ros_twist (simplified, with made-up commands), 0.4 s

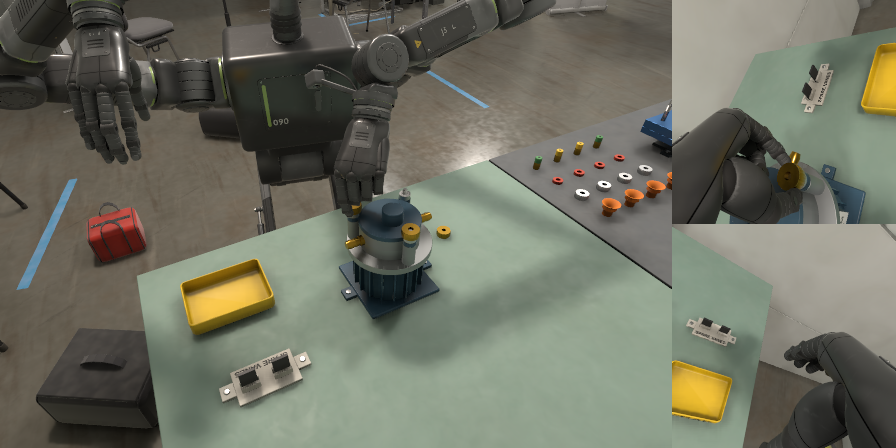R 435 -250 1129, 0 0 -100, 100 0 0, 96, tips 15 -12 123, 21 106 124, 4 106 125, -13 107 122, -28 104 102. L 480 53 978, 0 0 -100, -88 48 0, 12, tips 13 -27 124, 16 -65 125, 6 -43 67, -9 -40 59, -21 -40 54. Base. Camera 1037 -51 1417, -76 10 -65, 17 98 -5

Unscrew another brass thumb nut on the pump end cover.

right_twist: {linear: {x: 0.000, y: 0.000, z: 0.000}, angular: {x: 0.00, y: 0.00, z: 0.00}}
right_gripper: {position: 0.096}
right_thumb: {thumb_x: 0.000, thumb_y: 0.000, thumb_z: 0.000}
right_index: {index_x: 0.000, index_y: 0.000, index_z: 0.000}
right_middle: {middle_x: 0.000, middle_y: 0.000, middle_z: 0.000}
right_ring: {ring_x: 0.000, ring_y: 0.000, ring_z: 0.000}
right_little: {little_x: 0.000, little_y: 0.000, little_z: 0.000}
left_twist: {linear: {x: 0.000, y: 0.001, z: 0.002}, angular: {x: 0.00, y: -0.01, z: 0.16}}
left_gripper: {position: 0.000}
left_thumb: {thumb_x: 0.004, thumb_y: -0.002, thumb_z: 0.000}
left_index: {index_x: 0.000, index_y: 0.000, index_z: 0.000}
left_middle: {middle_x: 0.000, middle_y: -0.001, middle_z: -0.006}
left_ring: {ring_x: -0.002, ring_y: -0.004, ring_z: -0.005}
left_little: {little_x: -0.001, little_y: -0.002, little_z: -0.003}
cmd_vel: {linear: {x: 0.000, y: 0.000}, angular: {z: 0.000}}
